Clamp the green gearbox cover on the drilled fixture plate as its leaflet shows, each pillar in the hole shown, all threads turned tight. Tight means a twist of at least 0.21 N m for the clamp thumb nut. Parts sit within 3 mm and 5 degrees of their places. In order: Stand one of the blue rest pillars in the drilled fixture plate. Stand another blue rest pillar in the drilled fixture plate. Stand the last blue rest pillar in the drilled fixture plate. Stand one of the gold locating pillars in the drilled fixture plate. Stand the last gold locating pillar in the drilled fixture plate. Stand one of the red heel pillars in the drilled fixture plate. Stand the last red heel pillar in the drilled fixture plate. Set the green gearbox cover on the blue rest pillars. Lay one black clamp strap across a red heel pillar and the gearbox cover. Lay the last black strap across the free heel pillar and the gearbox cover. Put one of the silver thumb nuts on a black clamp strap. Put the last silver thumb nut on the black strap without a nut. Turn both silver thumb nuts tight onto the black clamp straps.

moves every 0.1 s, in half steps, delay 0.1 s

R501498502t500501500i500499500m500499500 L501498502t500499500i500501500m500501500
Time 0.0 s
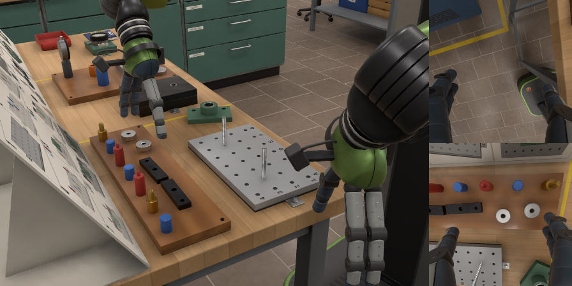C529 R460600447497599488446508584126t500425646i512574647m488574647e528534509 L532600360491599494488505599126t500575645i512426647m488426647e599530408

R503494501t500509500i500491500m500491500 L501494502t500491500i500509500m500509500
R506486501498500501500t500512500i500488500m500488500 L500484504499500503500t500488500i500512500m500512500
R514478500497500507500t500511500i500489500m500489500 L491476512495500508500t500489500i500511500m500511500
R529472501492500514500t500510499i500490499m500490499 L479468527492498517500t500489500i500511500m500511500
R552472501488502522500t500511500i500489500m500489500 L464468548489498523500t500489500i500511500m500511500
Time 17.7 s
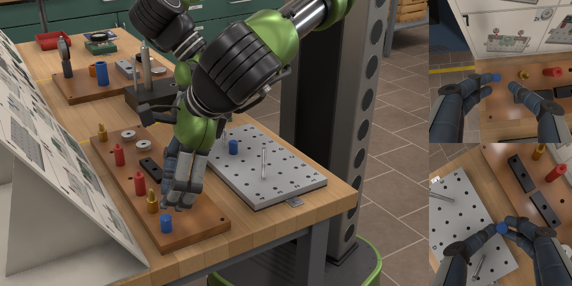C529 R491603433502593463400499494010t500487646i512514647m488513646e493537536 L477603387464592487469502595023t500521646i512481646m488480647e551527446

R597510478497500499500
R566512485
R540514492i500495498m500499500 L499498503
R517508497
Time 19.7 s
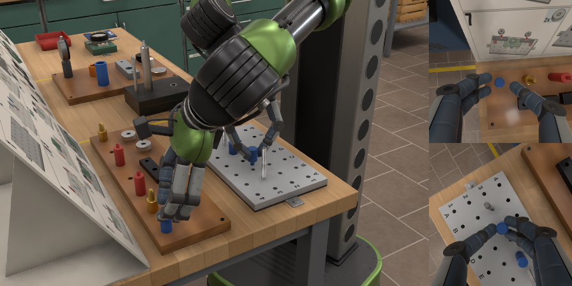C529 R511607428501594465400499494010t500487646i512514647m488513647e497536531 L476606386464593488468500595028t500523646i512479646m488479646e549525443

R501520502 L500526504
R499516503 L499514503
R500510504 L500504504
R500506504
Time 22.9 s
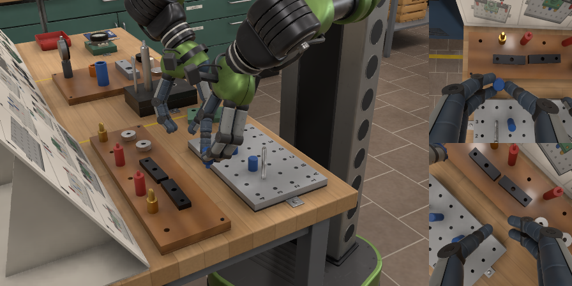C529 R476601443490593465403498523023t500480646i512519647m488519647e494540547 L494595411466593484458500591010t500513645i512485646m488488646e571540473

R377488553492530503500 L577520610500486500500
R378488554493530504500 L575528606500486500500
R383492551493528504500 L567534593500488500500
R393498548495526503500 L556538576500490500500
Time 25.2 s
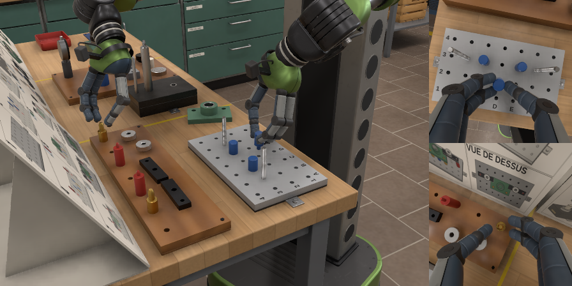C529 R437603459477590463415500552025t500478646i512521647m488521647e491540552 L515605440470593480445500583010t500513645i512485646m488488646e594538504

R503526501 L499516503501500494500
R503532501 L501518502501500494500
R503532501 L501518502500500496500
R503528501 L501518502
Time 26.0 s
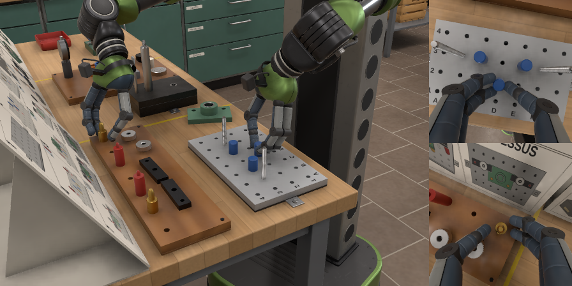C529 R437611458477590462415500552028t500477646i512522647m488522647e491540551 L515611440474594480445502583010t500513645i512485646m488488646e593539501

hold
hold
Rt500506499i500496500m500496500 Lt500498500m500501500
Ri500495500m500495500 Lt500499500i500501500m500501500
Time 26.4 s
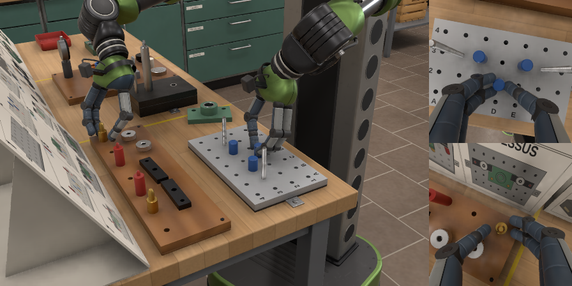C529 R437611458477590463415500552028t500477646i512522647m488522647e491540551 L515612440473594480445502583010t500513645i512485646m488488646e593539501

Rt500506500i500495500 Lt500501500i500499500m500499500
Rt500505500i500495500m500495500 Lt500502500i500498500m500498500
Rt500505500i500495500m500495500 Lt500504500i500496500m500496500
Rt500505500i500495500m500495500 Lt500504500i500496500m500495500
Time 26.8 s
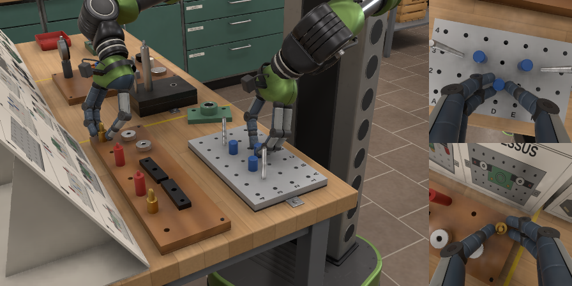C529 R437611458477590463415500552016t500484646i512516647m488518647e491540551 L515612440473594480445502583013t500515645i512483647m488487646e593539501

Rt500501500i500495500m500495500 Lt500504500i500497500m500495500
Ri500500499m500495500 Lt500503500i500499500
Ri500500499m500495500
Rm500495500 Lm500499500
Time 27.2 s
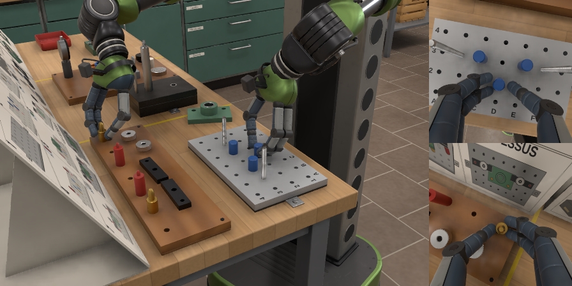C529 R437611458477590463415500552012t500485646i512514647m488514647e491540551 L515612440473594480445502583022t500520645i512480647m488482646e593539501

Rt500503499i500497499m500499499 Lt500501500m500499500
Rt500505498i500495499m500498499
Ri500496499
R504496502 L501492502
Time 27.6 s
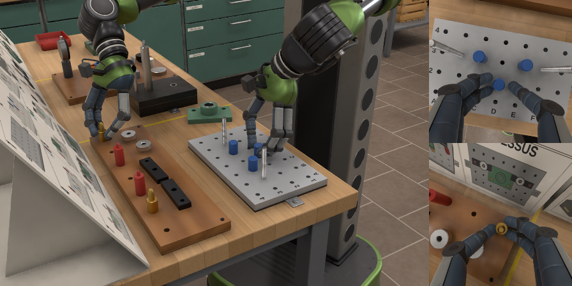C529 R437611458477590463415500552011t500486645i512514647m488514647e490540551 L515612440473594480445502583023t500521645i512480647m488481646e593539501

R504488502t500503499 L501484502
R501474502m500497499 L501470502
R503462501 L501460502
R513450499 L495452496
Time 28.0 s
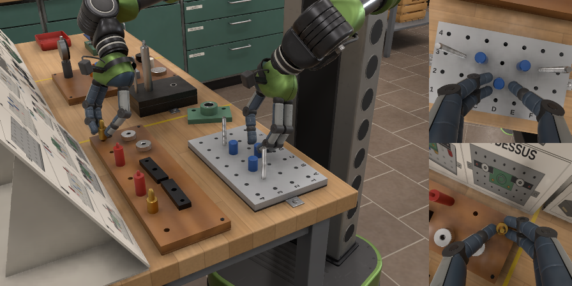C529 R437609458477590462415500552010t500486645i512514647m488514647e491540552 L514609440473594480445502583023t500521645i512480647m488481646e593539502

R529446498 L488450489501502502500
R554442492 L471458473499504503500
R576444490 L454468456498506504500
R600450487 L432484436499508506500
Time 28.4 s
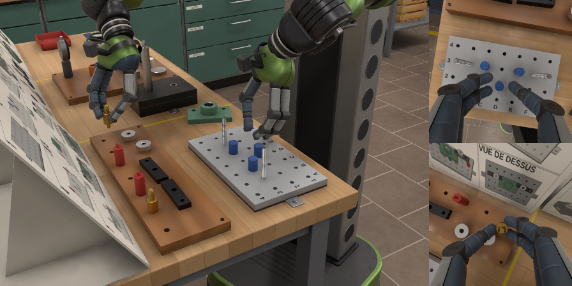C529 R443600458477590463415500553010t500486645i512514647m488513647e494541554 L512601437472594480446502584023t500521645i512480647m488481646e592539501

R613454484 L418494424499510506500
R623460482 L408500416500510507500
R625466481 L406502413497510507500
R628474482 L406502413497510507500
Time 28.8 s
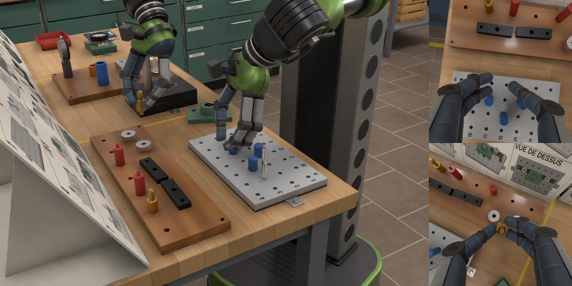C529 R462593455476590463415499553010t500486645i512514647m488513647e499541561 L497600424468593481451501587023t500521645i512480647m488481646e581541487

R628478482 L407500414497512507500
R630486483 L407500414498512508500
R630490483 L409502418498510508500
R630500483 L420506427497508507500
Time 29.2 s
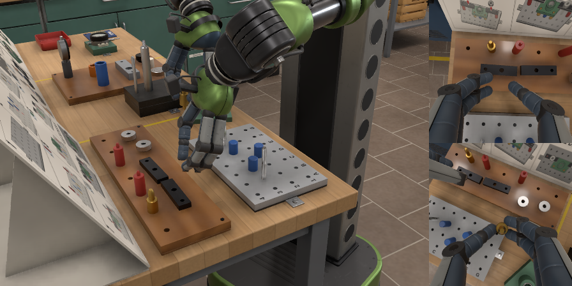C529 R483589451476590463415499553010t500486645i512514647m488513647e500541566 L481601409463591482457500590023t500521645i512480647m488481646e567539470

R626508483 L435510441498508504500
R614520486 L457512461
R596530488 L475510478499504503500
R568544493 L490506492
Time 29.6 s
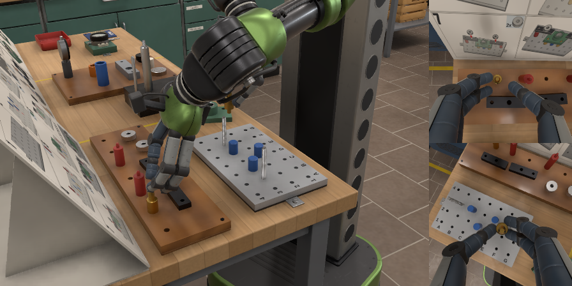C529 R504591448476590463415499553010t500486645i512514647m488513647e499541565 L470603399461590483460500592023t500521645i512480647m488481646e555533457

R542554495
R519560500
R507558503
R502548503
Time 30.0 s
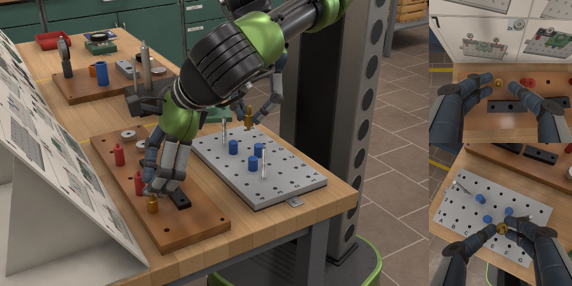C529 R511601447477590463415500553010t500486645i512514647m488513647e499541563 L470603398460590483461500592023t500521645i512480647m488481646e554532455

R501534502
hold
hold
hold
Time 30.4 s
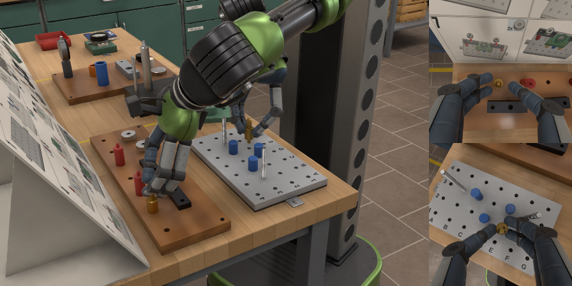C529 R511606447477590463415500553010t500486645i512514647m488513647e499541562 L469603398460590483461500592023t500521645i512480647m488481646e554532455

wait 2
R499502503503500501500 L501504502t500502500i500498500m500497500
R500506500506500499500 L500508500
R500512500509500499500 L500518500t500502500
R499516498509500499500 L500524500
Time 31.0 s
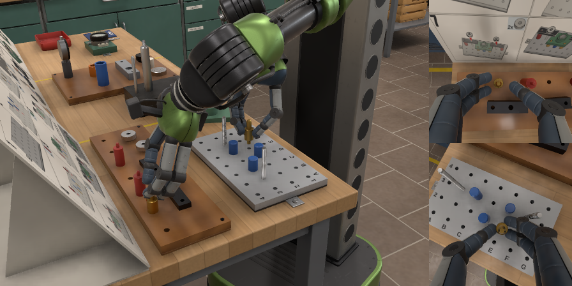C529 R511607447477591464415499552010t500486645i512514647m488513647e499541561 L469604398460590483461500592027t500522646i512479647m488479646e554532455

R500520500 L501530502497498499500
R501520502 L501532502
R501516502 L502526503
R500512504 L501516502500500500500
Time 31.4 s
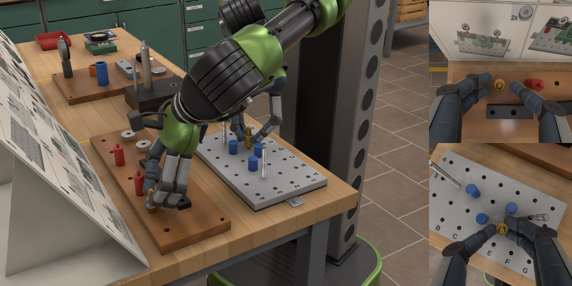C529 R511610447477592468415497552010t500486645i512514647m488513647e499541558 L469610398460590482460500592028t500523646i512478647m488478646e553531454

L501508502
hold
R501500502
hold
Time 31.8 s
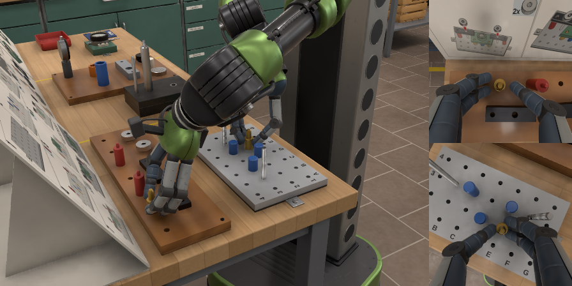C529 R511612447477592467415497552010t500486645i512514647m488513646e499541558 L470611398460590482460500592028t500523646i512478647m488478646e552531453

hold
hold
Rt500501500i500498500m500499500 Lt500495500i500505500m500504501
Rt500499500i500499500m500500501
Rt500499500i500502500m500502500 Lt500495500i500505500
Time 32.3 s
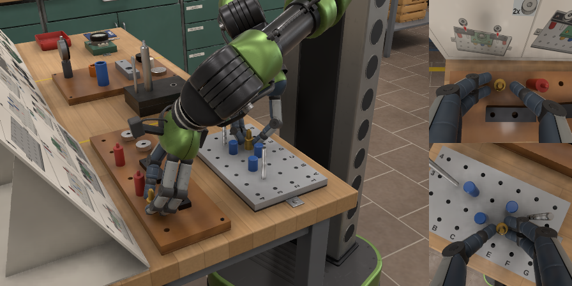C529 R511612447477592467415497552011t500486645i512514647m488513647e499541558 L470611398460590482460500592027t500522646i512479647m488479646e552531453

Rt500497500i500503500m500503500 Lt500495500i500505500m500506500
Rt500496500i500504500m500504500 Lt500495500i500505500m500506500
Rt500495500i500504500m500505500 Lt500495500i500505500m500506500
Lt500499500i500506500m500506500
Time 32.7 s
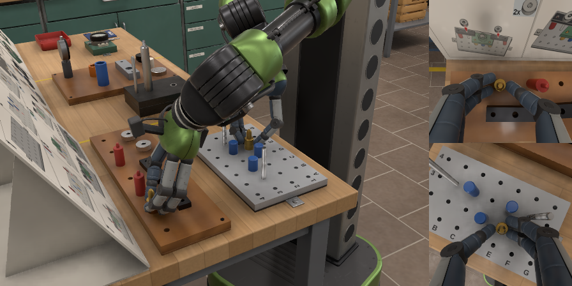C529 R511612447477592467415497552016t500483646i512517647m488516647e499541558 L470611398460590482460501592015t500516646i512485647m488483647e552531453

Li500500499m500506500
Li500500499m500506499
Lm500507499
Lt500497499i500504499m500502499
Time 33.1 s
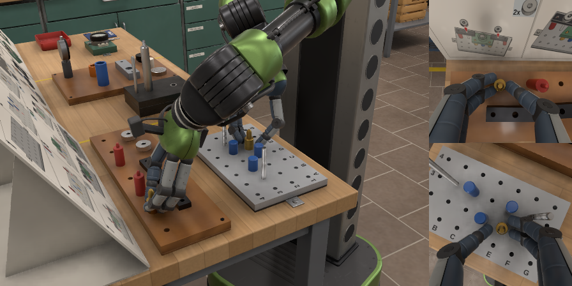C529 R511612447477592467415497552023t500480646i512519647m488519647e499541558 L470611398460590482460501592012t500516646i512486647m488487647e552531453

Lt500495498i500505499m500502499
R499496503
R499490503 Lm500503499
R501478502
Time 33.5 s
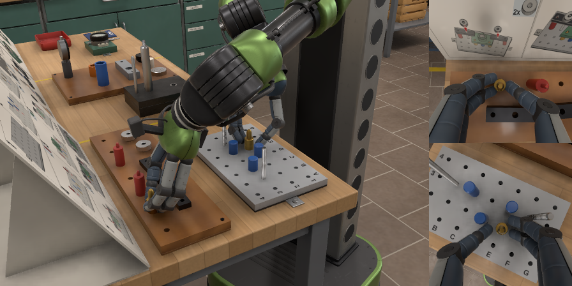C529 R511612447477592467415497552023t500479646i512519647m488520647e499541558 L469611398460590482460500592011t500515646i512487647m488488647e552531453

R501464502
R501450502 L500498504
R499440503 L500492504
R499436503 L500480504
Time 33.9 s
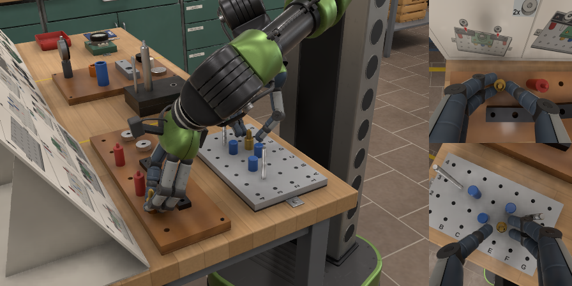C529 R511607447477592467415498552023t500479646i512519647m488520647e499541559 L469611398460590482460500592011t500515645i512487647m488488647e552531453

R501434502 L501466502
R497436502 L506456506500496500500
R488440500500498500500 L515452512502492499500
R469454496500492500500 L529458524502482499500
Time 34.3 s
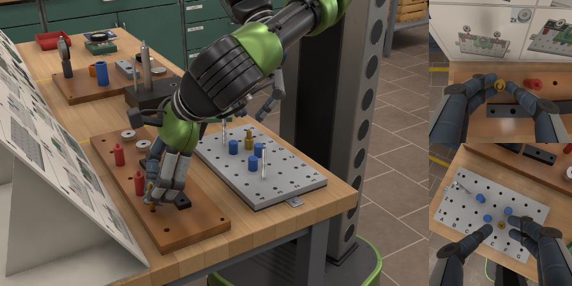C529 R511596447477592467415498552023t500479646i512519647m488520647e499541560 L470607398460590482460500592011t500515645i512486647m488488647e553532455

R445470492499486498500 L545466535502472496500
R416490486499480498500 L562476546504462495500
R392504482497474499500 L574482555504454495500
R379514479496470500500 L580486561504450495500
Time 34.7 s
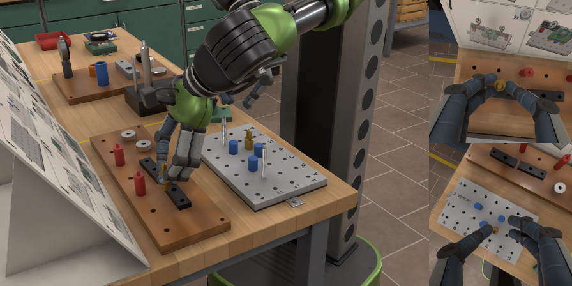C529 R503590445480592466411499547023t500479646i512519647m488520647e499541559 L476601403465591478447500585010t500515645i512487647m488488647e561537465

R373518478496468500500 L582488564502446496500
R370520477496468500500 L584488563501446497500
R370520477496470500500 L585490565499446498500
R370522477494470501500 L584490563497446499500
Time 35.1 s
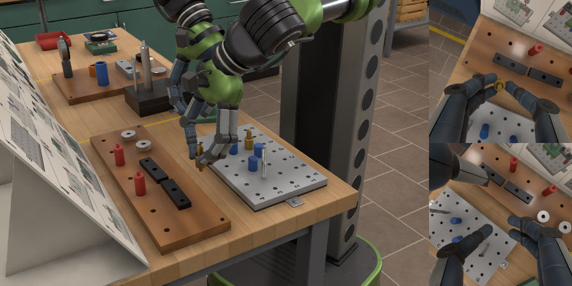C529 R482593441488591461405500530023t500479646i512519647m488520647e496540552 L490599413475592471424500565010t500515645i512487647m488488647e576541481

R371522479494470501500 L584490563496446500500
R381522480492472503500 L584490563494448501500
R397522482494476501500 L583492562492448503500
R424522488496482500500 L575500557492454503500
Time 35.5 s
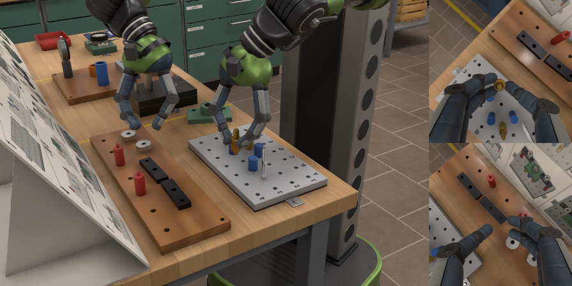C529 R460597437495589455401500512023t500479646i512519647m488520647e487538539 L505597423486592463408501538010t500515645i512487647m488488647e591540497

R451520493498488501500 L562512546493462504500
R476514499 L544526534495474503500
R490508499499498503500 L527540521497484502500
L515542512497492499500
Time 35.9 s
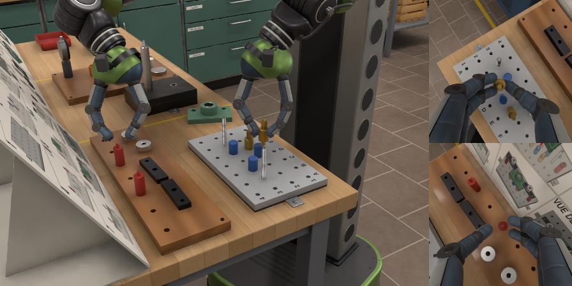C529 R450600435499588453400501503023t500479646i512519647m488520647e480534532 L516599431494590457401500515010t500515645i512487647m488488647e605536505

L506536506
R501498502 L502524503
hold
hold
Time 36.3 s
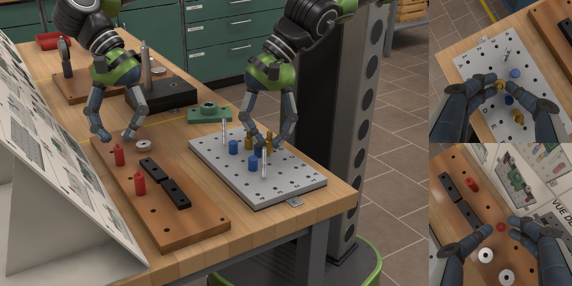C529 R449601435498588453400500503023t500479646i512519647m488520647e480534532 L518605433495590456401501512010t500515645i512487647m488488647e606535504

hold
hold
R501504502t500497500i500503500m500502500 L502502499502500499500
R501508502 L502506499503500498500
R503518501t500498500 L502514499505500497500
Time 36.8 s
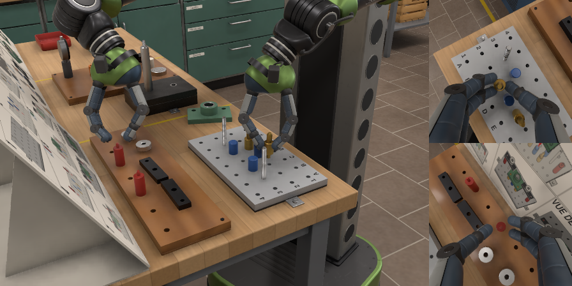C529 R449601435498588453400500503024t500479646i512520647m488520647e480534532 L518606433495590456401501512010t500515645i512487647m488488647e606535504

R504526502 L502518499505500497500
R504532502 L502522499505500497500
R504534502 L503520501
R504526502 L501516502
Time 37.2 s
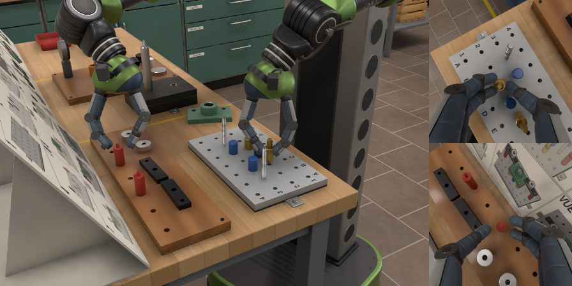C529 R450605435498588453400500503028t500477646i512522647m488521647e479534531 L518609432497591459401502512010t500515645i512487647m488488647e604536504

R504518502 L501512502
R501508502500500500500
L501502502
hold
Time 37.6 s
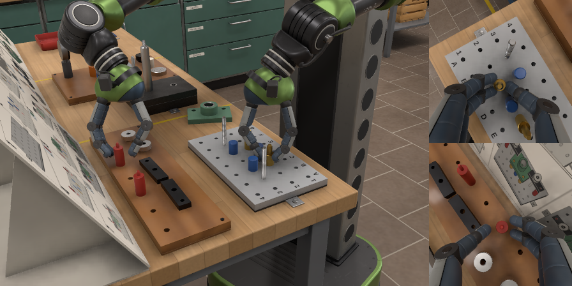C529 R450609435498588453400500503028t500477646i512522647m488522647e479534531 L518612432498591460401503512010t500515645i512487647m488488647e603536503

hold
Rt500505500i500495500m500495500 Lt500497500i500503499m500502500
Ri500494500m500494500 Lt500499500i500501500m500501500
Rt500505500i500494500 Lt500501500i500499500m500499500
Rt500505500i500494500m500494500 Lt500502500i500498500m500498500
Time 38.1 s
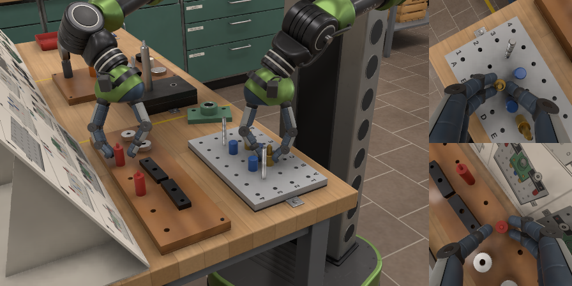C529 R450609435498588453400500503021t500480646i512519647m488518647e479534530 L518612432498591460401502512011t500515646i512486647m488488647e603536503

Rt500505500i500494500m500494500 Lt500503500i500496500m500496500
Rt500505500i500494500m500494500 Lt500504500i500495500m500495500
Rt500501500i500498499m500494500 Lm500494500
Rt500502499i500497498m500498499
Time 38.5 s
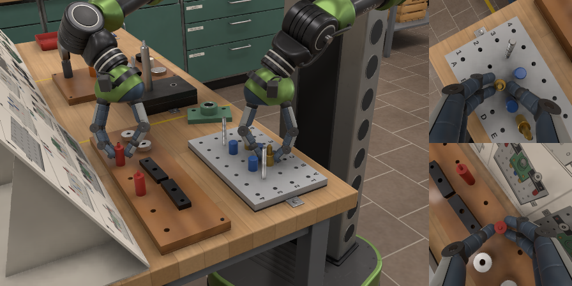C529 R450609435498588453400500503011t500485646i512514648m488512647e479534530 L518612432498591460401503512018t500518646i512483647m488485647e603536503

Rt500505498i500494498m500497498
Li500500499
Rt500506498i500495499
R501494502t500505498 L501492502
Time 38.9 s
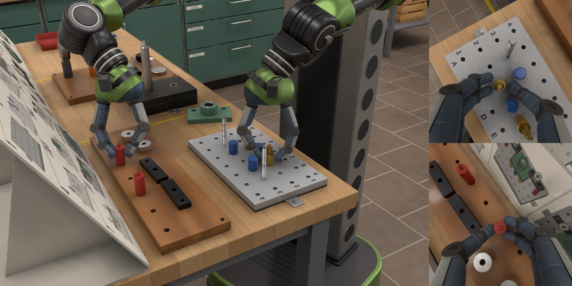C529 R450609435498588453400500503010t500485646i512513647m488511647e479534530 L518612432498591460401503512023t500520646i512481647m488481647e603536503

R501486502 L501484502
R501474502 L501470502
R502464503 L501458502
R511458507 L501446502
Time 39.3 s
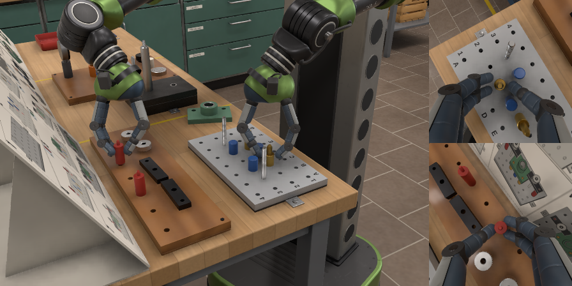C529 R450607435498588453400500503010t500485645i512514648m488511646e479534531 L518610432497591460401502512023t500520646i512481646m488480647e603536504

R526460515 L502438499
R547468527 L503438489499500506500
R568478538 L505442474499502510500
R590490550 L505454443500504519500
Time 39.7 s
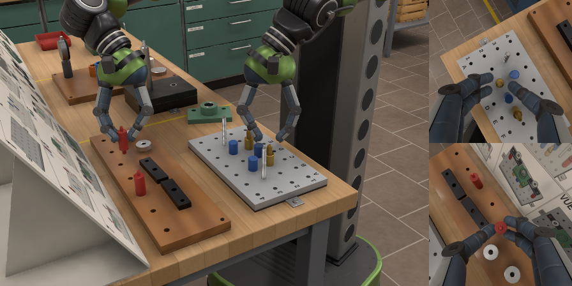C529 R453601437498588453400500503010t500485645i512514648m488511646e482536535 L518600431497591459401502512023t500520646i512481646m488480647e604536505

R603498556 L506462411500506526500
R611504561 L508472380496506531500
R612504560 L510478360494506532500
R612506560 L509482351493504526500
